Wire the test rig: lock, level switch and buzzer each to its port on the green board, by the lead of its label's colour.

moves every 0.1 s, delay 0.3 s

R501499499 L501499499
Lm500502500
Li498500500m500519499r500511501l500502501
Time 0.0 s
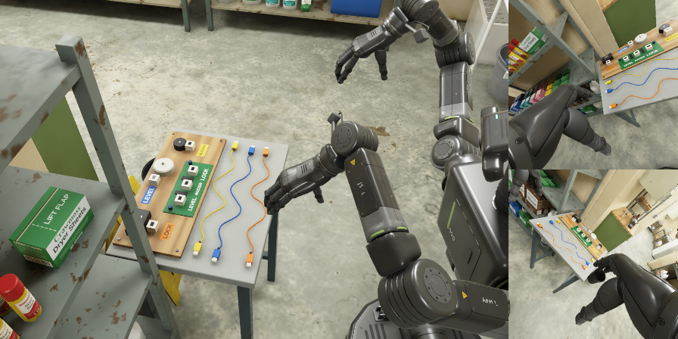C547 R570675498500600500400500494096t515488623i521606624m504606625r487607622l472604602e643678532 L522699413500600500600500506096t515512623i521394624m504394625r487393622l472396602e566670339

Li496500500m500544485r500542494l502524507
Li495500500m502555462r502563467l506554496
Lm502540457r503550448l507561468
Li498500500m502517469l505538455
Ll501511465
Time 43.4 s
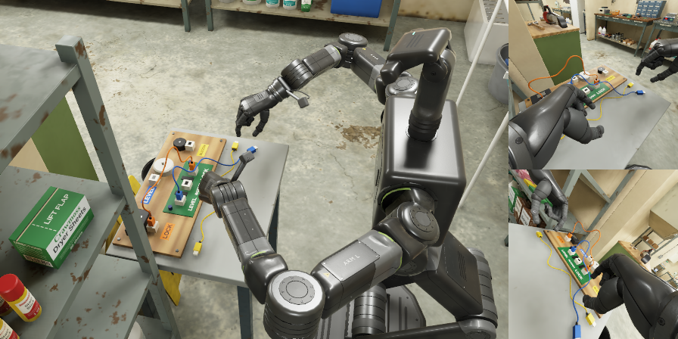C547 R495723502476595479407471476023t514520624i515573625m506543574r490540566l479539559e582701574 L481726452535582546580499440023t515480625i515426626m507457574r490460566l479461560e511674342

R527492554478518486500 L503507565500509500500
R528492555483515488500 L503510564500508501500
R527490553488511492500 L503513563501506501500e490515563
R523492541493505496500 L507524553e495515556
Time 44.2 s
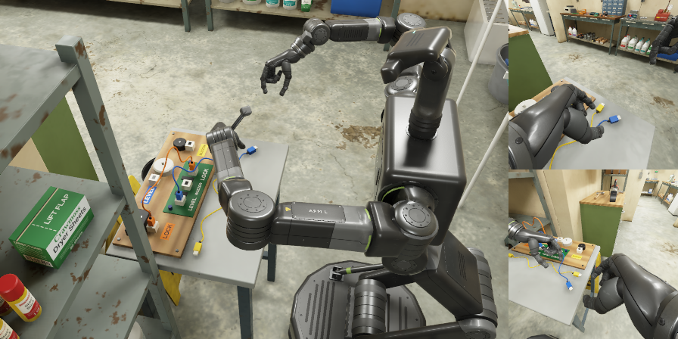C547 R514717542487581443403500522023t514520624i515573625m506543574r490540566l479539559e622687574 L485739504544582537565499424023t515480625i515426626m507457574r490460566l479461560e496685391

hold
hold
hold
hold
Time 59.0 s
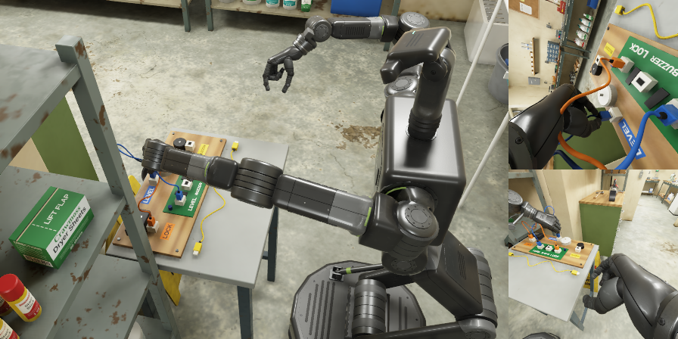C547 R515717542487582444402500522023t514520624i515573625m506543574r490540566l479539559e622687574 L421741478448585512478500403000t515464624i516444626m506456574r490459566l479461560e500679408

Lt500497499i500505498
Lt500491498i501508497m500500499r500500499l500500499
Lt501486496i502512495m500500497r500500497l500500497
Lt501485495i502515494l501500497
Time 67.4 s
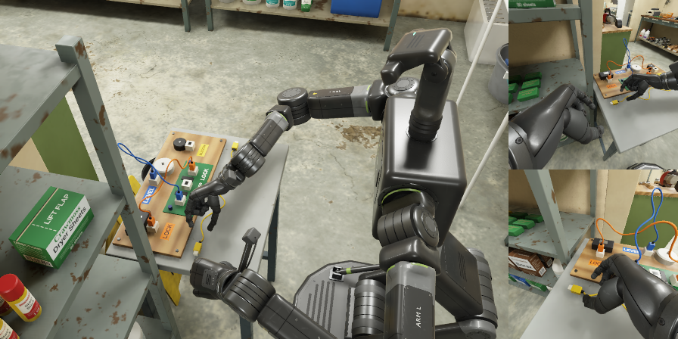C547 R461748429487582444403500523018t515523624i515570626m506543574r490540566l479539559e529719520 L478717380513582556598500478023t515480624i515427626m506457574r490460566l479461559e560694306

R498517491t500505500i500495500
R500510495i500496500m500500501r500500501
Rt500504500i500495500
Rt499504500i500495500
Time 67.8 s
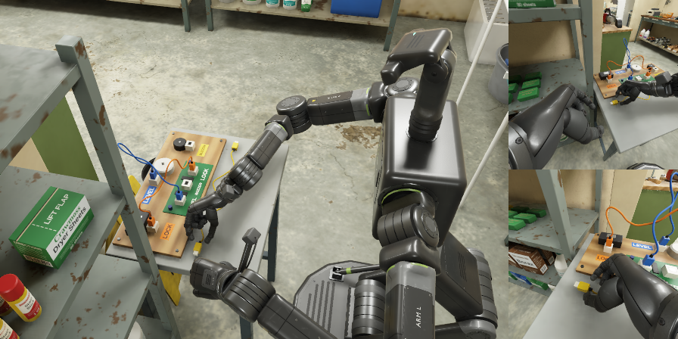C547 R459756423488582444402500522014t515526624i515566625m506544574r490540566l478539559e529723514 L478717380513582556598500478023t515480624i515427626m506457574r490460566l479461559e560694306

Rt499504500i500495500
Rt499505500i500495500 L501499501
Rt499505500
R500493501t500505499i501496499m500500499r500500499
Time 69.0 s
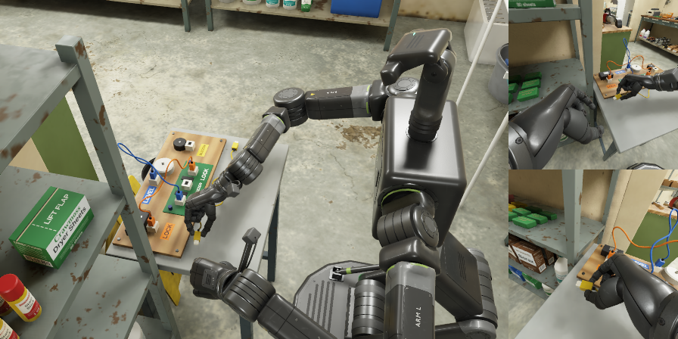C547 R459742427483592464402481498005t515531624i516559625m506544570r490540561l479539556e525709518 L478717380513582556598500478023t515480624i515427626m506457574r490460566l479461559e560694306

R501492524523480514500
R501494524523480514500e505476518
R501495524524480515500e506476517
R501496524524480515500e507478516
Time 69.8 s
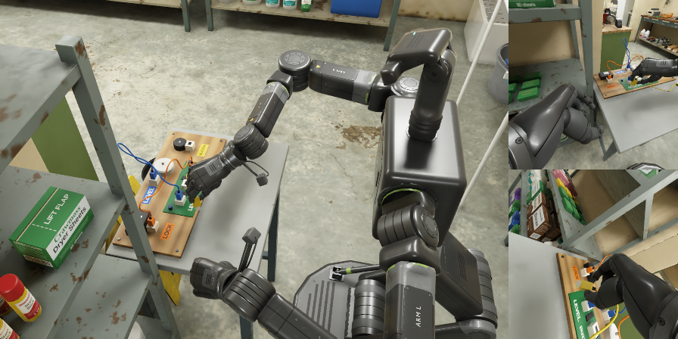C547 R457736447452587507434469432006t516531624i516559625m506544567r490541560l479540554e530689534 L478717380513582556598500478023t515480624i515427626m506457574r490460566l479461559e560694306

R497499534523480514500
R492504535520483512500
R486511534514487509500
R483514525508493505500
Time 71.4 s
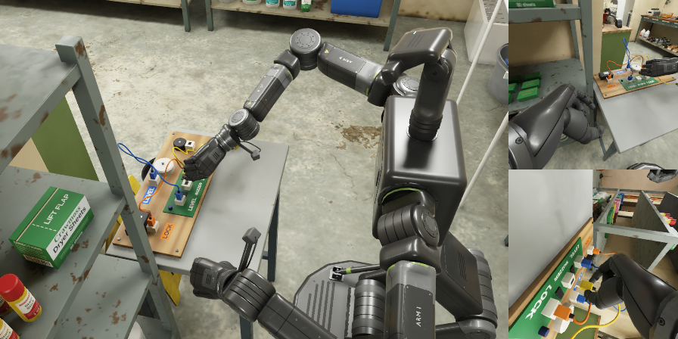C547 R448742472419556517479500402006t516531624i516559625m506544567r490541560l479540554e537685544 L478717380513582556598500478023t515480624i515427626m506457574r490460566l479461559e560694306

R501503501499500501500
R501502501
R501502501498501500500
R501502501498502500500
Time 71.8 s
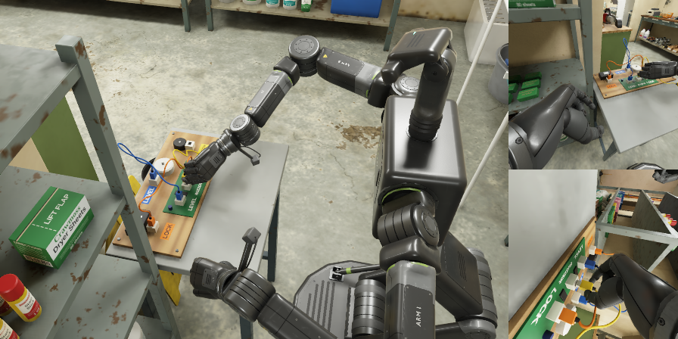C547 R448744472418555518478499402006t516531624i516559625m506544567r490541560l479540554e537690545 L478717380513582556598500478023t515480624i515427626m506457574r490460566l479461559e560694306

R501502502t502507498m500500499r499501499
Rt503508498i501494498l500501499
Rt503509498i501492498m500501498r500501498l500501498
Rt502510497i501491497m500501498r500501498
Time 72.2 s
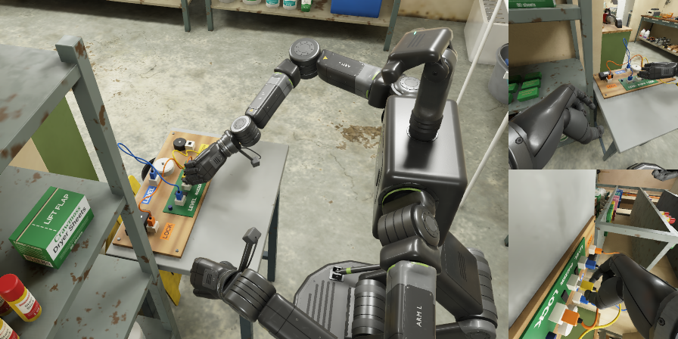C547 R448744472418555518477497403006t515531624i516559625m506544567r490541559l479540554e537692546 L478717380513582556598500478023t515480624i515427626m506457574r490460566l479461559e560694306

R501502501499500500500t502514496i502487495
R501503501496503501500t503523492i504478491
R501503501493506502500t504528488i505473487e503518503
R500504502499500500500t505528488m500500499r500501499l500500499
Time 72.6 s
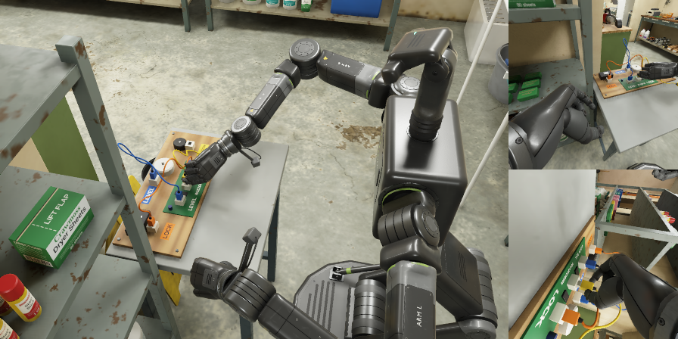C547 R448744472418555518477496403005t515532624i516559625m506545564r490542557l478541552e537693546 L478717380513582556598500478023t515480624i515427626m506457574r490460566l479461559e560694306

R500505502505494498500i505473487
R500505502500499500500t507527489i505472487m500500499
R500506502492507501500m500500499
R501507503496503500500
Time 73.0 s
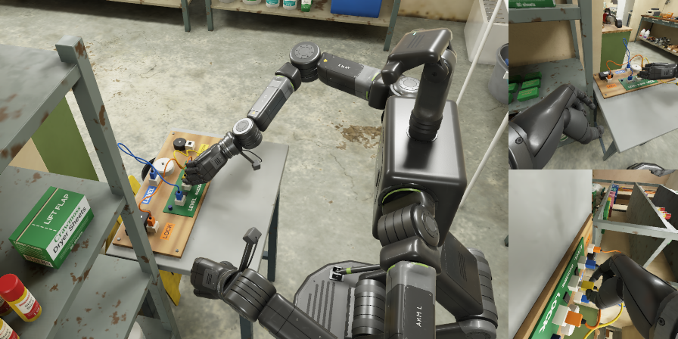C547 R448745472418554517477495403004t514533624i516559625m506545564r490543556l478541551e537693546 L478717380513582556598500478023t515480624i515427626m506457574r490460566l479461559e560694306

R500507503505495499500
R500507502504496499500
R500508502497502499500
R500508503496504499500
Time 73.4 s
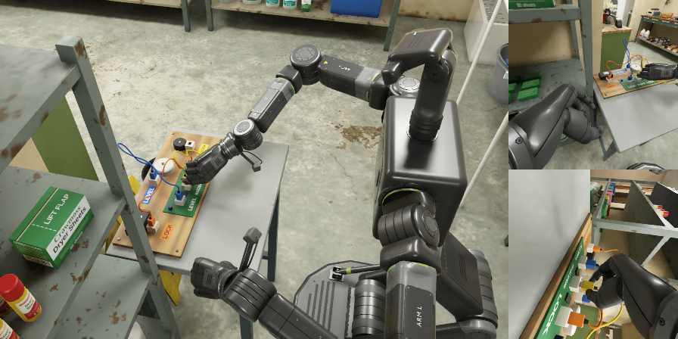C547 R448746472417554516476492403004t514533624i516559625m506545563r490543556l478541551e538697547 L478717380513582556598500478023t515480624i515427626m506457574r490460566l479461559e560694306

hold
hold
Rt510527489
R500507503499501499500t510528488i506471486
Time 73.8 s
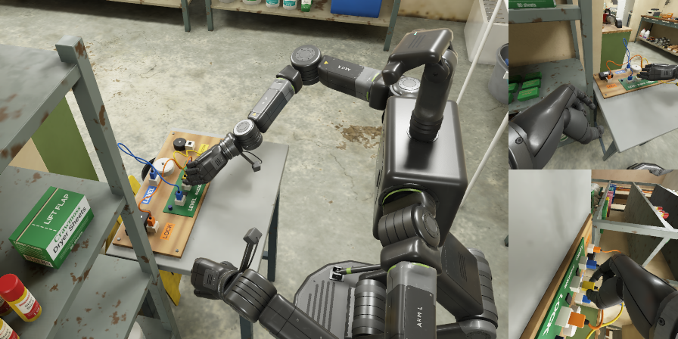C547 R448746472417554517474489404003t513534623i516559625m506545563r490543556l478541551e539699547 L478717380513582556598500478023t515480624i515427626m506457574r490460566l479461559e560694306

R500509503496503500500t510529487i506470485
R500512504494505500500
R500513505499501499500
R500515504504496498500t506529487i506469484
R499517504502498498500
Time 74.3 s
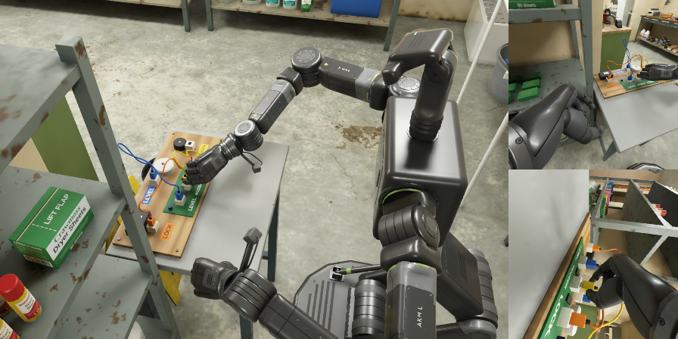C547 R448746472417553517470484406003t513534623i516559625m506545563r490543556l478541551e540703548 L478717380513582556598500478023t515480624i515427626m506457574r490460566l479461559e560694306

R499518504497503499500
R498516506
R498514506499502498500
hold
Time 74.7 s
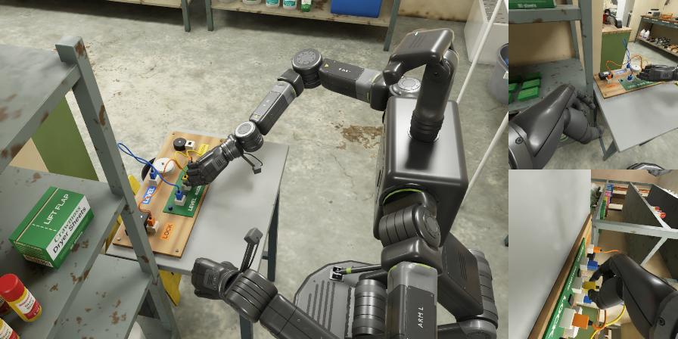C547 R448747472416553516472484405001t507536622i516560626m506545563r490543556l478541551e540705548 L479717380513582556598500478023t515480624i515427626m506457574r490460566l479461559e560694306

hold
R498508504505498497500t506513496i503483494
R499502502509495496500t499500500i500500501
R499499500510494496500t499499500i500501500 L499499501
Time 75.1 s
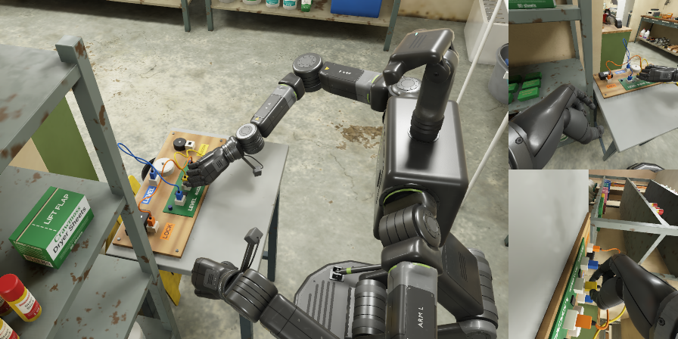C547 R448748472417553516471484406001t507536622i516560626m506545563r490543556l478541551e541707548 L478717380513582556598500478023t515480624i515427626m506457574r490460566l479461559e560694306

R500497500508495497500t499501499i499499499
R500496500t500501499i500499499
R500497500502499500500t500501499i500500499
R501498500501500500500t500497500i500504500
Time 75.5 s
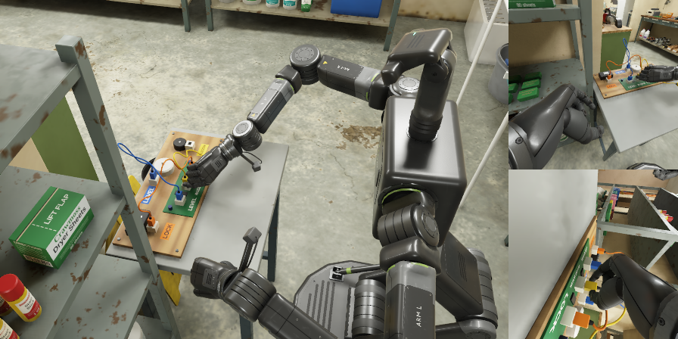C547 R448748472418555516477495403005t506534622i516562626m506545563r490543556l478541551e538696546 L478717380513582556598500478023t515480624i515427626m506457574r490460566l479461559e560694306

Ri499505500
Rt499497500
R501499501500500499500t502499501i500501500m500500502r500499502l500499501
R500497501499500494500t505498502i500499500m500501504r500500504l501497503
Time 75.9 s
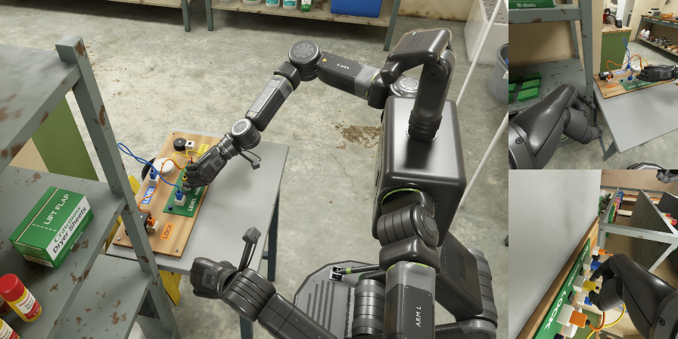C547 R448747472418555517478497402010t506531622i515566626m506545563r490543556l478541551e537694546 L478717380513582556598500478023t515480624i515427626m506457574r490460566l479461559e560694306

R499494501498500488500t507498502m500499504r500499504l501498505
R499491500497500485500m500498507
R499491500497500485500t504499501m500499506r500497504
R499492500498500486500m500501504r500498504l500500502
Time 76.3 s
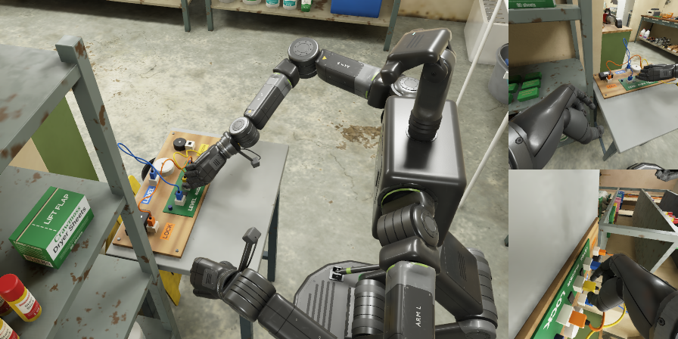C547 R448747472423562516478498402012t511529624i515566626m506545566r490543560l479539554e536686543 L478717380513582556598500478023t515480624i515427626m506457574r490460566l479461559e560694306

R498492502498500487500m500500502
R498492504498501491500m500500502r500500502l500500502
Rr500500502e500482481
Rm500500502l501500502e500500500
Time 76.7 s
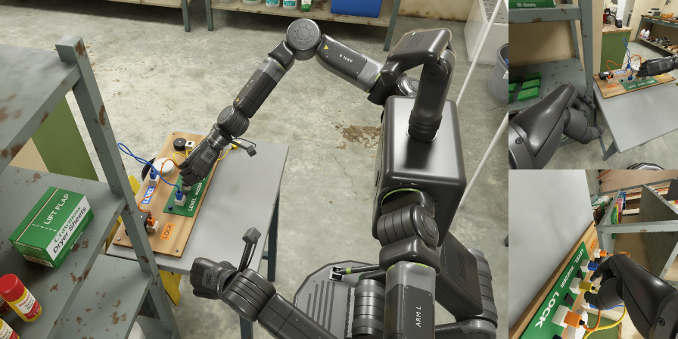C547 R447745471437577513479499402012t515528625i515566626m507544572r490540564l478539557e532662527 L478717380513582556598500478023t515480624i515427626m506457574r490460566l479461559e560694306

Re499504503
Rl500500501e500503503
hold
Re500502502
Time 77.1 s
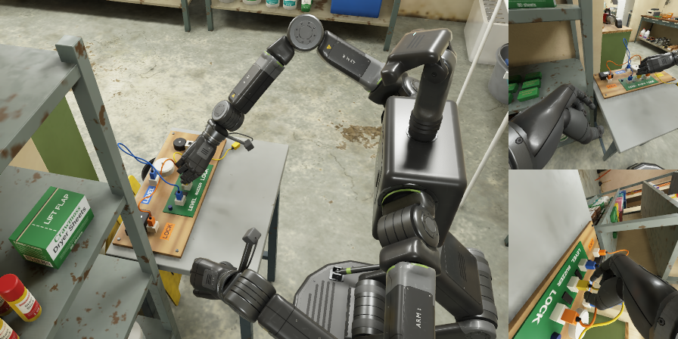C547 R447744472440579513477499403012t515528625i515566626m507544574r490540566l479539559e532658523 L478717381513582556598500478023t515480624i515427626m506457574r490460566l479461559e560694306

hold
Re500502502
hold
Re500502502
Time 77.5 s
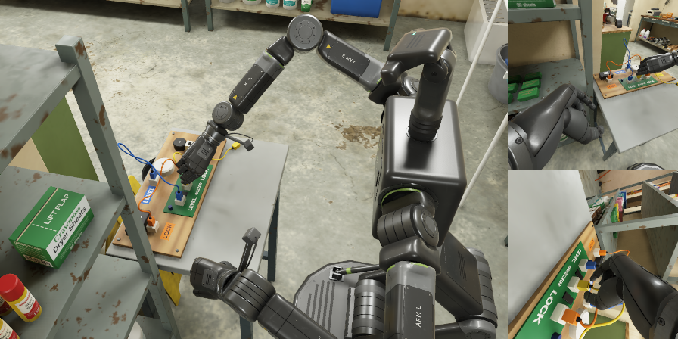C547 R447744472440579513477499403012t515528625i515566626m507544574r490540566l478539560e532659524 L478717380513582556598500478023t515480624i515427626m506457574r490460566l479461559e560694306

hold
hold
Re499503502
hold
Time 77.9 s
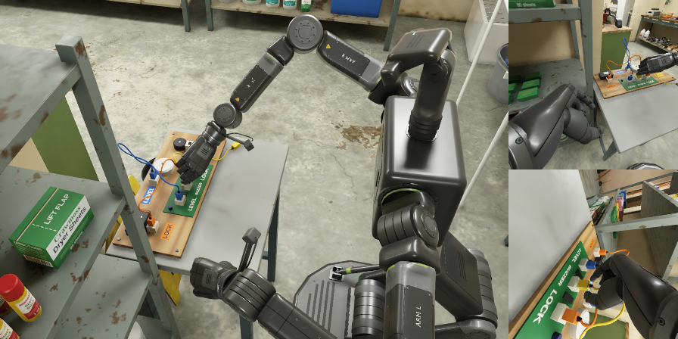C547 R447744472440579513477499403012t515528625i515566626m507544574r490540566l478539560e532659525 L478717380513582556598500478023t515480624i515427626m506457574r490460566l479461559e560694306

hold
Re499503502
hold
Re500503503
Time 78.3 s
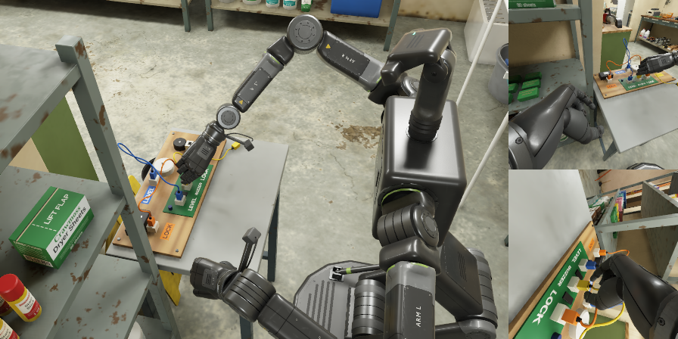C547 R447744472440579513477499403012t515528625i515566626m507544574r490540566l478539560e532660526 L478717380513582556598500478023t515480624i515427626m506457574r490460566l479461559e560694306

hold
Re500504504
Re501506507
R500497500500500497500t500506500i500494500
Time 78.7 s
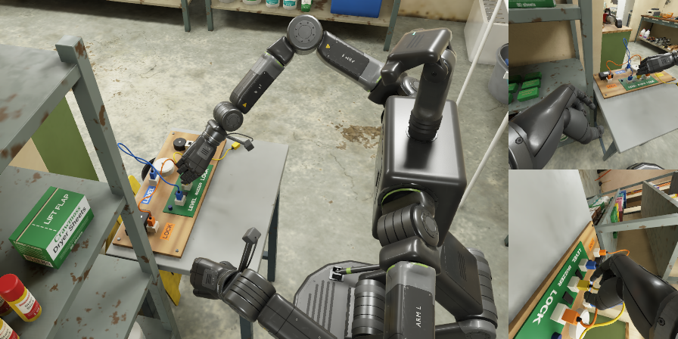C547 R447744472440579513477499403012t515528625i515566626m507544574r490540566l478539560e532661527 L478717380513582556598500478023t515480624i515427626m506457574r490460566l479461559e560694306

R499495501499500491500
R499492502498500490500t500506500i500493500e499528517
R500493503t500506500i501493500
R501495501t500505500i501493500
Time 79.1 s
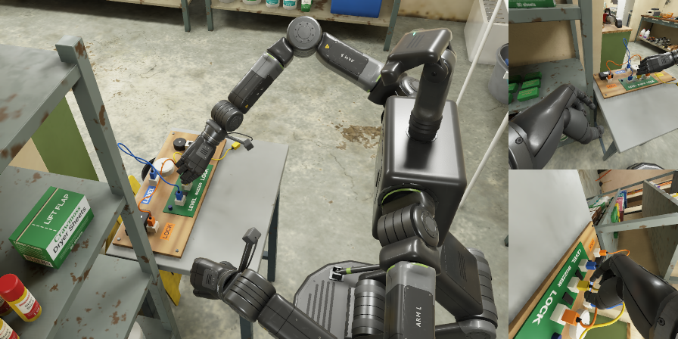C547 R447743472446583513477500403005t515533625i515561626m507544574r490540566l478539560e532668532 L478717380513582556598500478023t515480624i515427626m506457574r490460566l479461559e560694306

Rt500506499i501493499
R501497500t500507499i500498499
hold
Rt500507499
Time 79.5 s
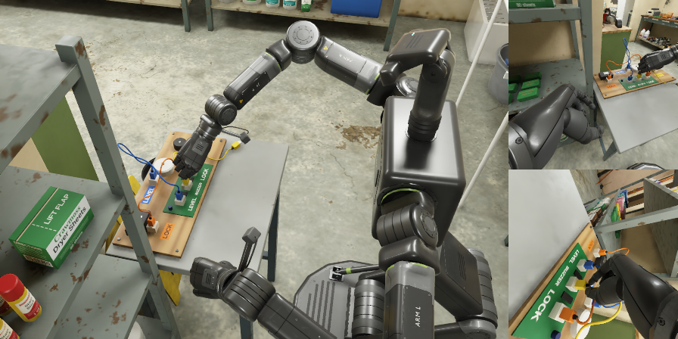C547 R447742472449585512477500403000t515536625i516556627m507544574r490540566l478539560e533671534 L478717380513582556598500478023t515480624i515427626m506457574r490460566l479461559e560695306

Ri501496499
Rt500508498i501491498m500500499r500500499l501500499
Rt500508497i502490497m500500497r500500497l501500497
R501498500t500509497
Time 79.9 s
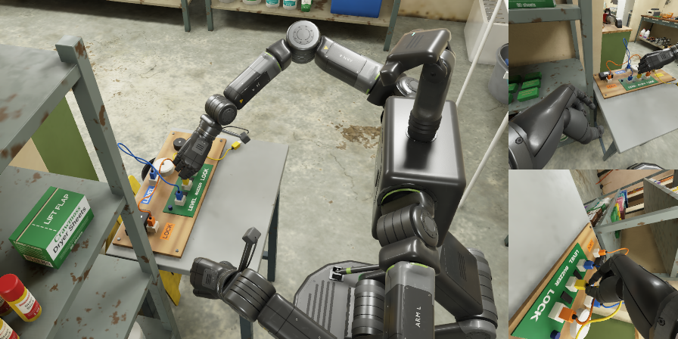C547 R447741473448585512477500403000t516539625i516557626m507544574r490540566l478539560e533671534 L478717380513582556598500478023t515480624i515427626m506457574r490460566l479461559e560694306

Rm500500497r500500497l500500497
Ri501491497m500500497r500500497
R503498501t500510497m500500497r500500497l500501498
R503499502m500500497l501501498
R503501502t500511497i502490497m500500497r500501498
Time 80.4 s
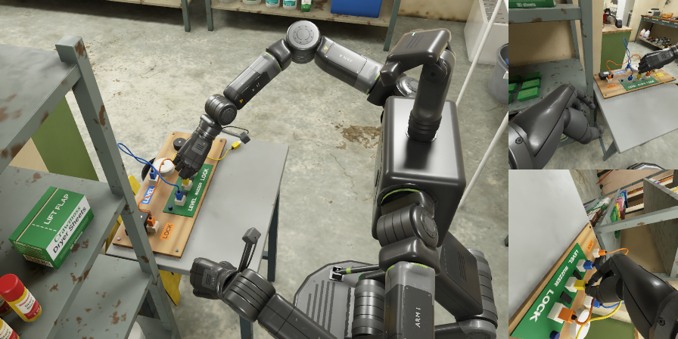C547 R447741472448585512477500403000t516538625i516556626m507544570r490540562l479539556e533671534 L478717380513582556598500478023t515480624i515427626m506457574r490460566l479461559e560694306

R502504502m500500497l500501498
R502506503500501499500r500501498
R502508503500502499500
R502510503501505499500t500512496i502488496r499501499
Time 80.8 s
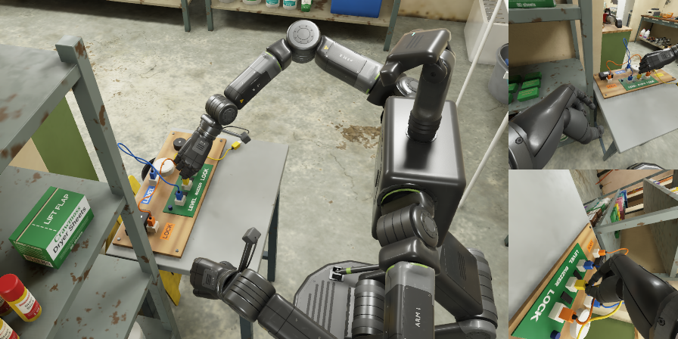C547 R447741472448585512477500403000t516539625i516556626m507544567r491540560l479540554e533671535 L478717380513582556598500478023t515480624i515427626m506457574r490460566l479461559e560694306

R502512503501506499500t500513496i502487496m500501499r499501499
R502513503501500499500t500514495i502486495l500501499
R502514504501495498500t501515494i503485494m500500499r500501499
R502515505500500498500t501516494i503484494m500500499r500501499
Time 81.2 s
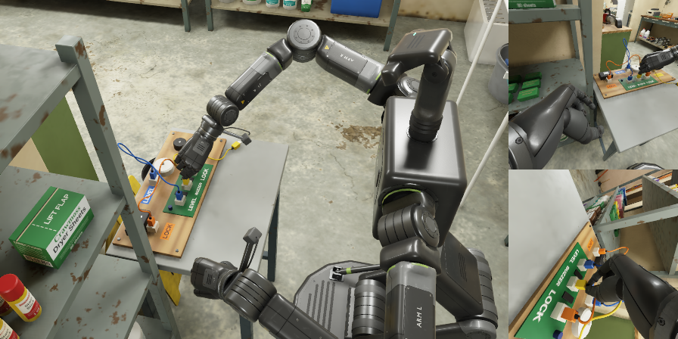C547 R447742473448584514473499404000t516539625i516556626m507544566r490541558l479541553e533667532 L478717380513582556598500478023t515480624i515427626m506457574r490460566l479461559e560694306

R502516505500507498500m500500498r500501499
R503516504501505498500r500501499l500500499
R502516505502500497500
R502516506501498497500
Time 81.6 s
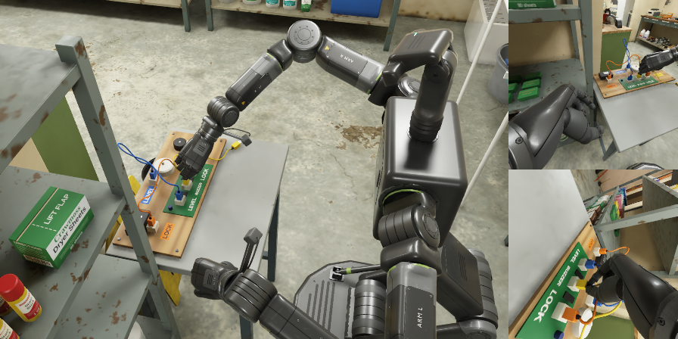C547 R447743473448584513472498404000t515540625i516557626m507545564r490542557l478542552e532667531 L478717380513582556598500478023t515480624i515427626m506457574r490460566l479461559e560694306

hold
R502516505
hold
R502515504i503483494
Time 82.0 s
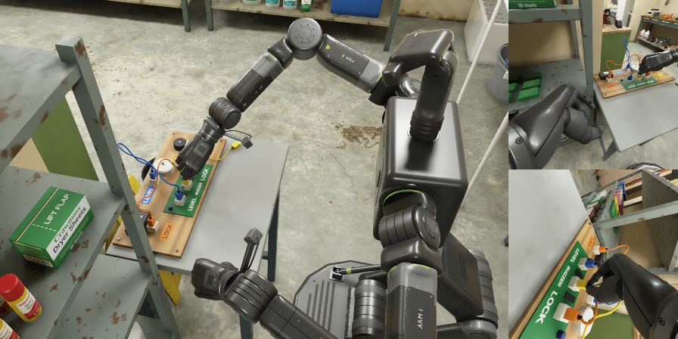C547 R447743473447584514471498404000t514540625i516557626m507545563r490543556l478542551e533668532 L479717380513582556598500478023t515480624i515427626m506457574r490460566l479461559e560694306

R502510503502498497500t502507497i502490496m500500502r500499501l500499501
R501505501501495497500t501493500i500503499m500500504r500498506l501498505
R501502501501495498500t500484500i499512499m500497508r500499506
R501499500500496499500t501484500i499514499m499499508r500499504l501499507
R501496498i499514500r500500502
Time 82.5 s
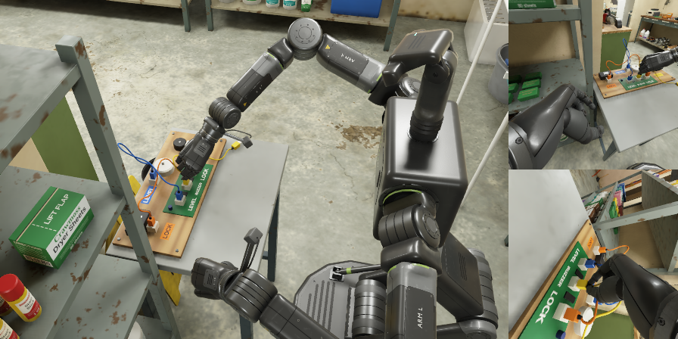C547 R447743473448584514473499404000t514540624i516557626m507545564r490542557l478541551e533670534 L478717380513582556598500478023t515480624i515427626m506457574r490460566l479461559e560694306

R502496499i500505500m500501503r500500502l500499502 L501499502
R506490499t500499500i500500501m500500502r500500502l500500501 L501500512500501500500
R512482499i500498500r500500502 L500502525500502500500
R524469498 L499504543500504500500
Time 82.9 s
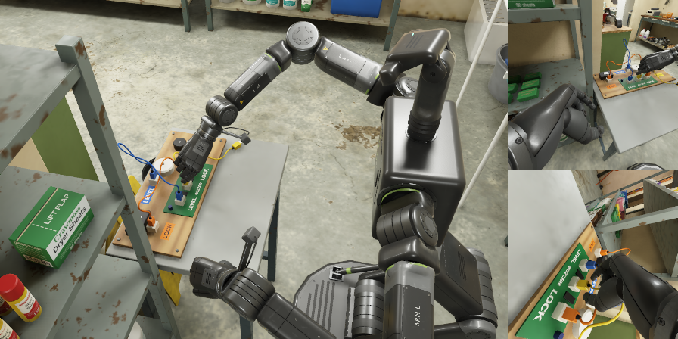C547 R447743473449585511478500403019t515523624i515572625m506544573r490541563l479539559e533672535 L478717381513582556598500478023t515480624i515427626m506457574r490460566l479461559e560694306

R536461499r500499501 L498506557500505500500
R548465508r500499501 L498506565500506501500
R556476521500501500500t500497500i500503500e542459520 L498507569500507501500e450465528
R555486538500502499500e548476533 L498507570500509500500e448467536
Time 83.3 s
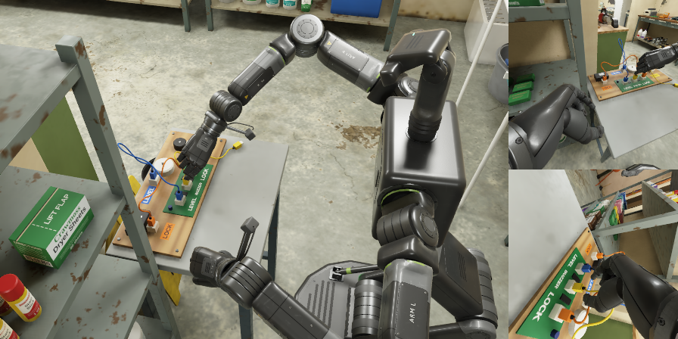C547 R456731471448585511478500403019t515523624i515571625m506543574r490541565l479539559e539659537 L477719396516582555596499473023t515480624i515427626m506457574r490460566l479461559e550686309

R548490550500502499500i500502500e552498546 L497506570500509500500e448471543
R543493557e555526558 L496507570500509500500e450479548
R541493559500502499500e560547561 L496507570501509501500e453484553
R540493560e563558553 L496507570501510501500e458489555
